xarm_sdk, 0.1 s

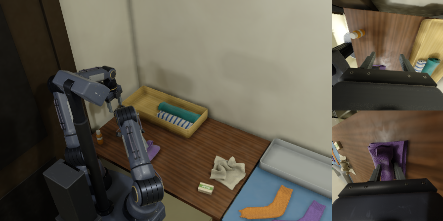R 400 105 38, 1 -57 -82, 0 82 -57, 36. L 457 334 186, 0 -5 -100, 100 0 0, 70. Base. Camera -607 -828 1376, 62 47 -63, 57 -82 -5
right.set_servo_cartesian([400.1, 105.1, 38.3, -145.1, 0.4, -179.9])
right.set_gripper_position(279)
left.set_servo_cartesian([456.8, 334.5, 186.4, 180.0, 3.1, 89.8])
left.set_gripper_position(537)
base.move(0.0, 0.0, 0.0)

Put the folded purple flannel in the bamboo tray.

right.set_servo_cartesian([400.0, 106.9, 38.7, -146.0, 0.3, -180.4])
left.set_servo_cartesian([456.9, 334.5, 186.4, 180.0, 3.1, 89.8])
